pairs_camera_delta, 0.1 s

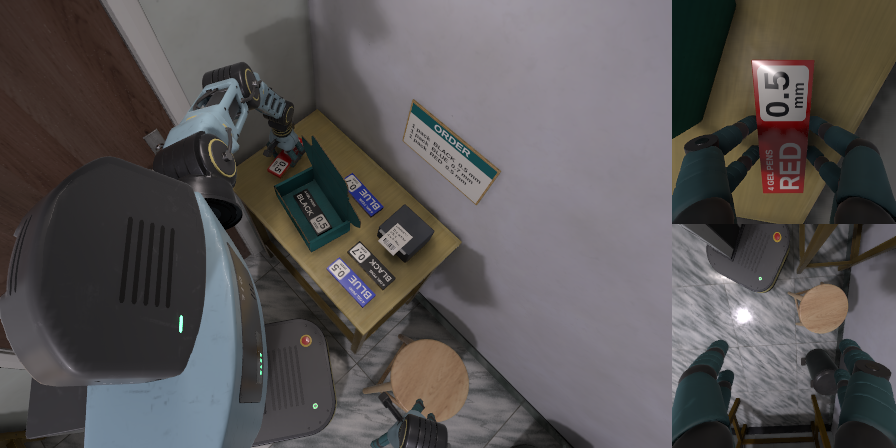R 146 447 886, 0 39 92, 78 -57 24, 112, tips 19 -66 131, 19 66 131, -19 66 131, -19 -66 131. L -157 -222 1320, 0 40 92, -85 -49 21, 47, tips 19 31 131, 19 -33 131, -19 -33 131, -19 31 131. Base. Camera 1161, 0 -39 -92

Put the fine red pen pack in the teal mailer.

R: position x=+0 y=+0 z=-1 rotation rx=+0.1 ry=+0.0 rz=+0.0 thumb thumb_x=+0 thumb_y=+0 thumb_z=+0 index index_x=+0 index_y=+0 index_z=+0 middle middle_x=+0 middle_y=+0 middle_z=+0 ring ring_x=+0 ring_y=+0 ring_z=+0 | L: position x=+0 y=+0 z=-1 rotation rx=+0.1 ry=+0.0 rz=+0.0 grip=-15 thumb thumb_x=+0 thumb_y=-4 thumb_z=+0 index index_x=+0 index_y=+9 index_z=-1 middle middle_x=+0 middle_y=+9 middle_z=-2 ring ring_x=+0 ring_y=-8 ring_z=-2 | base forward=+0 left=+0 turn_left=+0.0
